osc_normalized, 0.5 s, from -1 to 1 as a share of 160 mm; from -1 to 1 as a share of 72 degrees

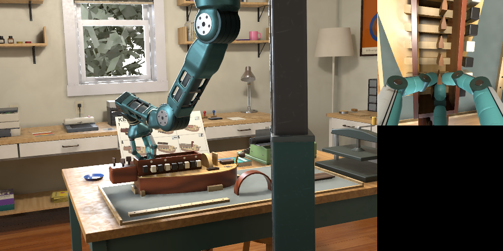R 410 -371 135, -28 6 -96, -4 100 8, 7, tips 0 -13 150, 10 6 150, -9 5 150. Base. Camera -17 1230 503, 16 -98 -14, -99 -16 -3

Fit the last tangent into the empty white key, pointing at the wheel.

[-0.003, -0.001, 0.010, 0.000, 0.000, 0.000, 0.76, 0.000, -0.012, 0.005, 0.010, 0.008, 0.011, -0.013, 0.006, 0.002, 0.000, 0.000, 0.000]
